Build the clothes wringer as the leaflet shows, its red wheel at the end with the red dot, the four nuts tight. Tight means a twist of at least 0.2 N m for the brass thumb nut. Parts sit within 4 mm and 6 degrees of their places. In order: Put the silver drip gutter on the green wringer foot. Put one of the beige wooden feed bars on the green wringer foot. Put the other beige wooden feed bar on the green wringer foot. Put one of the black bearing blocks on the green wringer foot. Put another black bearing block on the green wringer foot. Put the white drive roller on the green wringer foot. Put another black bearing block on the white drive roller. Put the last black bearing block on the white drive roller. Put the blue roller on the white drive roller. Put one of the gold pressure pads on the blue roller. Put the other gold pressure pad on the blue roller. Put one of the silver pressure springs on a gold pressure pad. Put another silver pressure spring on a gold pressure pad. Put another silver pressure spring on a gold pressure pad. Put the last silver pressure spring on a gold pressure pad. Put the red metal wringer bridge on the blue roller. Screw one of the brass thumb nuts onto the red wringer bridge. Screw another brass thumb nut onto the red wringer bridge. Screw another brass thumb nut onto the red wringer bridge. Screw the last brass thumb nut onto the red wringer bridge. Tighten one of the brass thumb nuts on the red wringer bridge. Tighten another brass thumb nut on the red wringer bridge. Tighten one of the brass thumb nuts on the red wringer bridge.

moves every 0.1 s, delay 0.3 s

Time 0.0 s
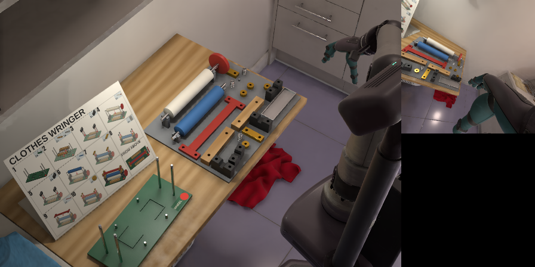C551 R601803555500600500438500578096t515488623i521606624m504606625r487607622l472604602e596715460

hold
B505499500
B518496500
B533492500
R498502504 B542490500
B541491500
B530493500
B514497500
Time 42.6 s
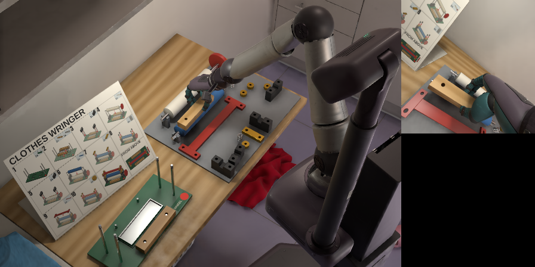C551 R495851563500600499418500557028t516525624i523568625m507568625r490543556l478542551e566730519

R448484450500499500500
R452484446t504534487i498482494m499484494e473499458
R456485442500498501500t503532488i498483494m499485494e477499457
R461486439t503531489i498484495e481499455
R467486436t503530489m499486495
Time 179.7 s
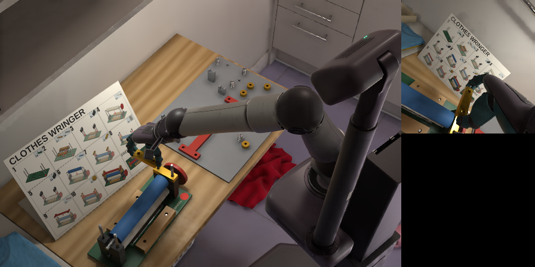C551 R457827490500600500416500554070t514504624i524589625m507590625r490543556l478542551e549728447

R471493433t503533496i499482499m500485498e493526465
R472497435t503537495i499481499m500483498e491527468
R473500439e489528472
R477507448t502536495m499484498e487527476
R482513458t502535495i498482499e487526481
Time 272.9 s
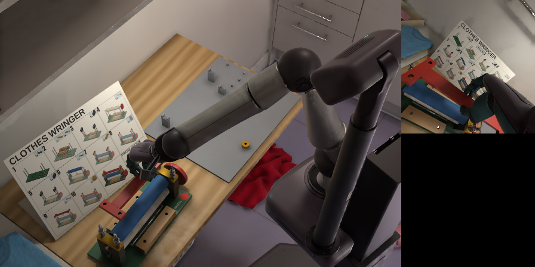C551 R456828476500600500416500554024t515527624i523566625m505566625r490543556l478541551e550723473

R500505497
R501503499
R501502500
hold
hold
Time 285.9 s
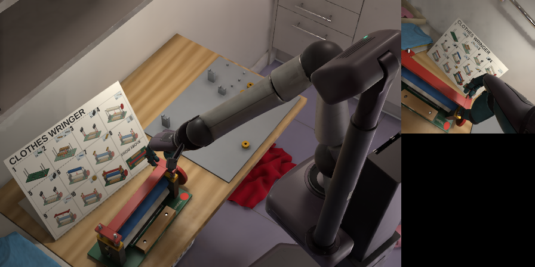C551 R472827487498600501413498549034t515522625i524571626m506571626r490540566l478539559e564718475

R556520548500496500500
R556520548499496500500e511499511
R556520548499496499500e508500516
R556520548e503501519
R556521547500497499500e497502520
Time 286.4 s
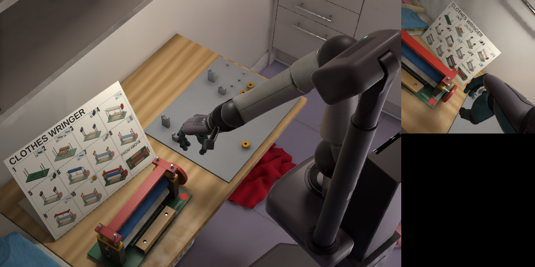C551 R492834505499600501411498545034t515522625i524571626m506571626r490540566l478539559e573716477

R555523547500496500500
R553527546500496500500
R551532545500496500500
R546537540
R540541535500498500500
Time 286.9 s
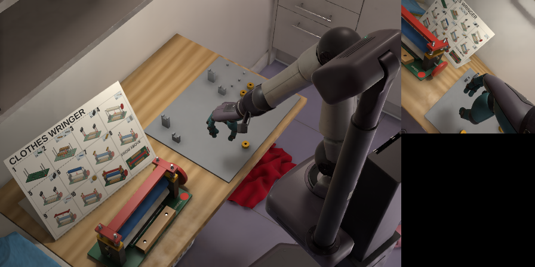C551 R516844526499600500408499540034t515522625i524571626m506571626r490540566l478539559e574716484

R531543526500498499500
R522542518
R513535510501499500500
R507528504
R504519502
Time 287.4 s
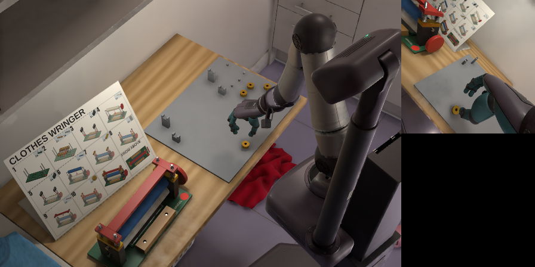C551 R531857540500600500407500536034t515522625i524571626m506571626r490540566l478539559e563723504

R502512500
R501507500
R501504499
hold
hold
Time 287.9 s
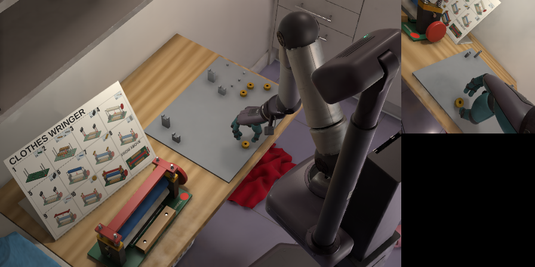C551 R534869543500600500406500535034t515522625i524571626m506571626r490540566l478539559e556732516

hold
R500500500
hold
hold
R501500499
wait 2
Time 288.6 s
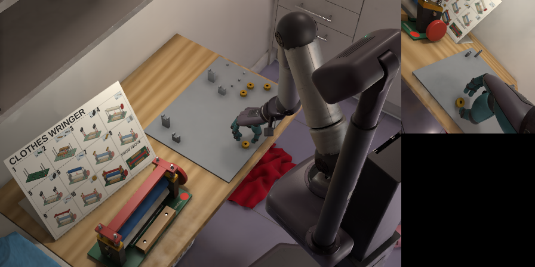C551 R534870543500600500406500535034t515522625i524571626m506571626r490540566l478539559e555733517

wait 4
R500500500
hold
hold
hold
R501501499t500502500i499499500m500499500
R501507499500499500500
R501515498i500499500
R501519499
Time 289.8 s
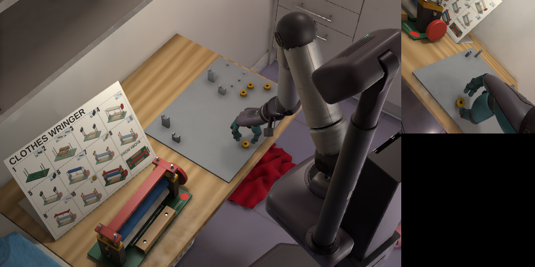C551 R534870543500600500406500535034t515522625i524571626m506571626r490540566l478539559e555733517

R501519499
R501513499
hold
R501502500500500500500
hold
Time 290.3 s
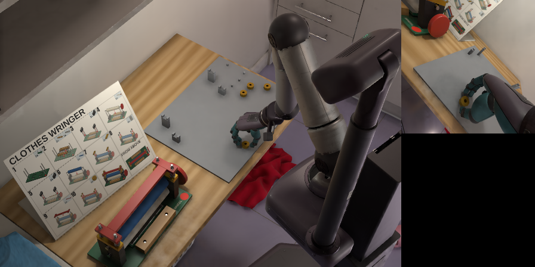C551 R534876542500600500406500535031t515524625i524570626m506570626r490540566l478539559e552738522

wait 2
Rt500506500i500494500m500495500
hold
Rt500506500i500494500m500494500
Rt500505500i500495500m500494500
Rt501515495i499492497m500493497r500500499l501500499
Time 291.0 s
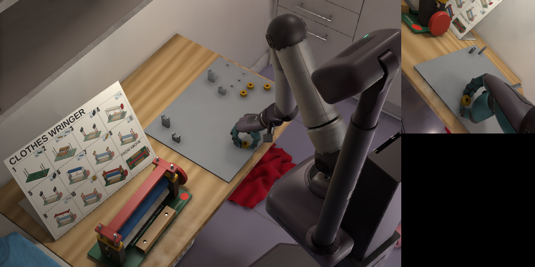C551 R534877542500600500406500535029t515525625i524569626m506569626r490540566l478539559e551740523

Rt503530487i497485494m500488493r500500497l501500497
R501499499t504532485i497484493m499487492
R501498499t504528488i497484494m499489494r500500497
R500491499t504532485i497481492m499486493r500500497l500500498
R499481498500499500500t505534484i497479492m500485493l500500498
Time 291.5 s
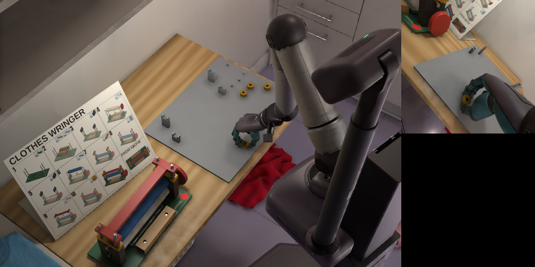C551 R534877542500600500406500535016t515531624i524564625m506562625r490540565l479539558e551740523

R494468494500496500500t504533484i497480492m500486494r500500497l500501498
R486456487500491500500t504532485r500500497l501501498
R476451479500487500500t504530486i497482493m500487494l500501498
R467452471500484500500t504529487m500487494r500501498l500501498
R460457465500482500500t504527488i497483494m500488495l500501498
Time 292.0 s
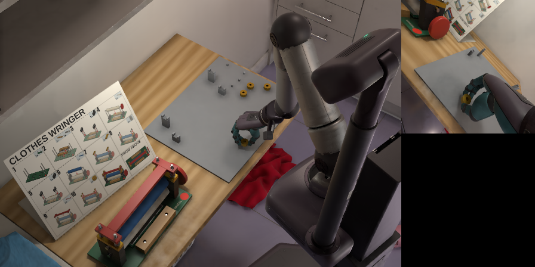C551 R534872542500600500406500533015t515533624i524564625m506562624r491540560l479540555e554735519

R455462462500480500500t504527489r499501498
R453465460500479500500t504526489i497484494m499489495r499501499
R452467459500479500500l500500499
R452468458500479500500t504525490r500502499
R451468458500479500500
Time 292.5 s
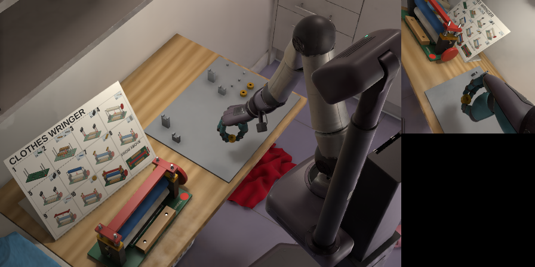C551 R522856532500600500401500515016t515532624i524564625m507563624r491541557l479541552e563722500

R451468458499479501500t504526489
R451468458499480501500
R453470459499481500500
R455471461500482500500
R459475465500484500500t504527489i497483494
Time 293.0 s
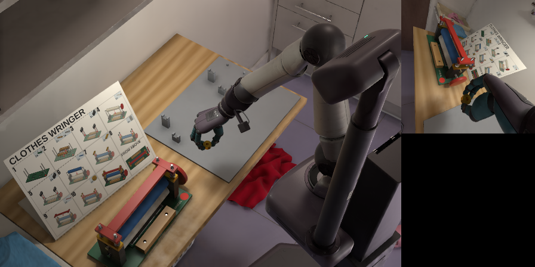C551 R500842514500600500402500483016t515532624i524564625m506562624r490543556l478542551e566719489

R464479469500487501500
R471487474500490501500
R479495480500493501500
R487501487
R494505493
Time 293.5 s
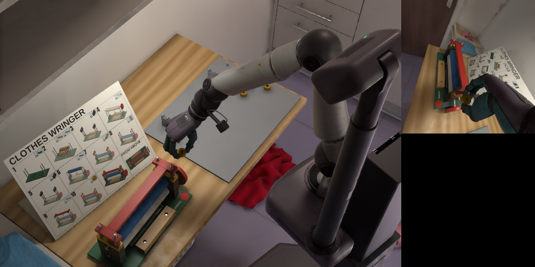C551 R482831499500600500409501459016t515532624i524564625m506562624r490543556l478542551e563719485

R498505497
R500504499
hold
R501501500
hold
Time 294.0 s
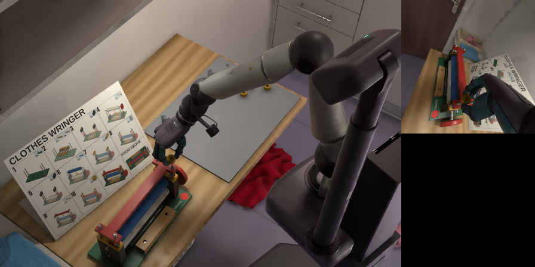C551 R476831494500600500411500454016t515532624i524564625m506562624r490543556l478542550e559720485

R502500500
R502500500
hold
hold
hold
R501500500499500500500
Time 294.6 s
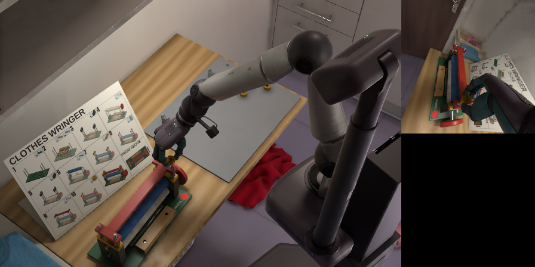C551 R476832494500600500411500454016t515532624i524564625m506562624r490543556l478542550e558720485

R502502501498500499500
R502504501
R502505502498500498500
R502506502498500498500
R502506502497500498500
R502506501
R502506500
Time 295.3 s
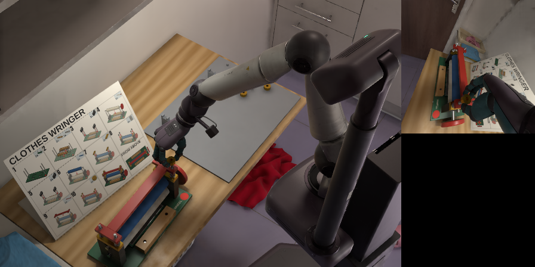C551 R476833494501600498411500454016t515532624i524564625m506562624r490543556l478542550e557721486

R502506500
R502506500t503526489i497482493m500490496
R502506500
R502506500
R502505500
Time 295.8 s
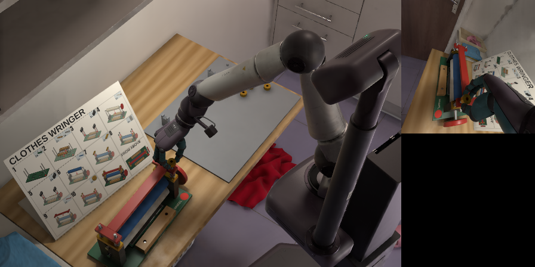C551 R476836494503600496411501454016t515532624i524564625m506562624r490543556l478542550e554722488

hold
hold
R502500500
hold
hold
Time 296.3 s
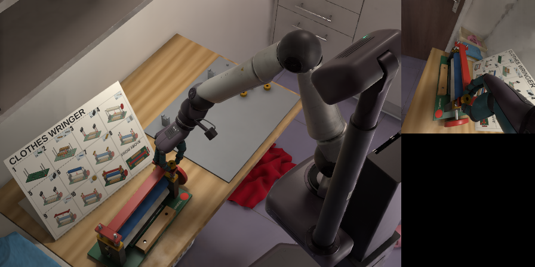C551 R476838494503600496411500454016t515532623i524564625m506563624r490543556l478542550e553723489

R501500499502500502500t503520493i498486496m500492497
R500501497504500503500t501507498i499495499m500497499
R496501494504500503500t500499500i500501500m500501500
R492501491t500497500i500504500m500503500
R495501481m500504500
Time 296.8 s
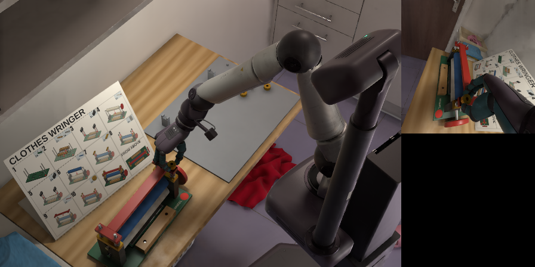C551 R476839494502600496411500454016t515532624i524564625m506563624r490543556l478542550e553723489

R502500474i500502500m500502500
R519500481
R531500496500500500500t503509498
R522499516t501503499r500499502l500499501
R503499528t500499500m500501500r500498504l500499503
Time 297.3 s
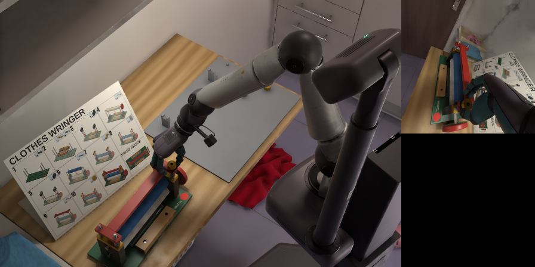C551 R474839492500600500411500454030t512521625i524567625m506566624r490543556l478542550e553722487

R488499536m500501501r500499503l501498504
R482500541t500498501l501498503
R476501526m498491498r500500502l501499503
R472500504m499493498
R483500482i498492499m500499500r500500502
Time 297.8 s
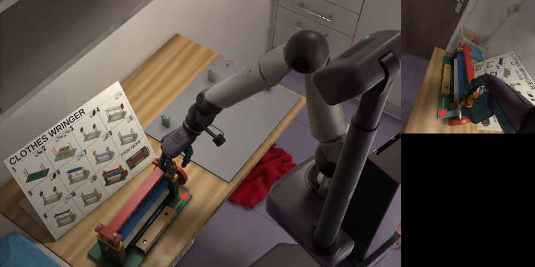C551 R479839493500600499412500453028t515528624i524567625m508574626r490541559l478540553e556722488

R499499471i499498500r500500502l500500502
R512499466r500500502
R517498466i500501500m500501500r500500502l500500502
R527499477t507504500r500500502
R533499494t509509500
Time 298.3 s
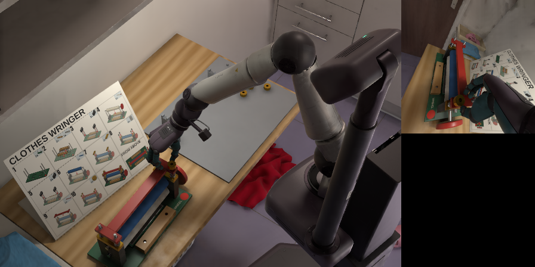C551 R471839496500600500411500454025t513526624i523566625m506566625r490541562l479539557e551724489

R522500516r500499501l500500501
R503500529500500500500t500501500r500499501
R489500536
R483500541
R476501525t499499500m498491498
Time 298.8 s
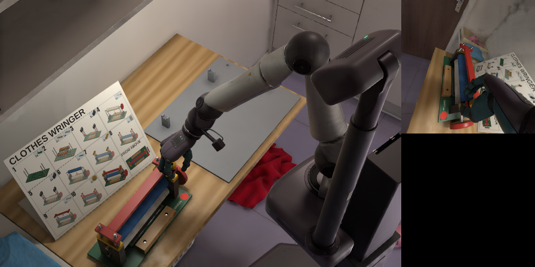C551 R481839489500600500411500454025t517527625i523567625m506567625r490541565l479539559e557721486

R472500504i498493499m499493498
R482499482i499492499m500499500
R499499470i500498500r500500501
R512498466
R518499467i500501500m500501500
